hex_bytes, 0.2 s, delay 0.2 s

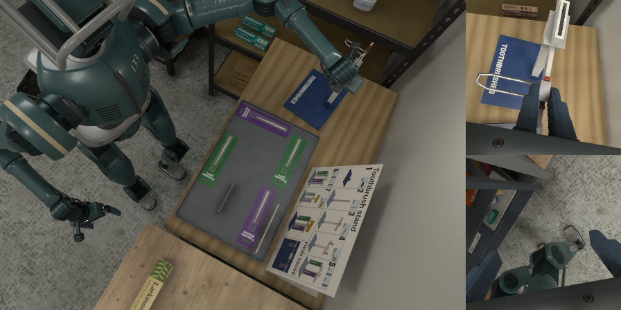R -402 1247 187, 33 94 -1, -88 30 -38, 110. L 421 868 586, 38 82 42, 78 -5 -62, 12. Base. Camera 2002, 6 94 35, 100 -7 0

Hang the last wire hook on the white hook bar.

800800800800800800000800800800800800800FFF800800800
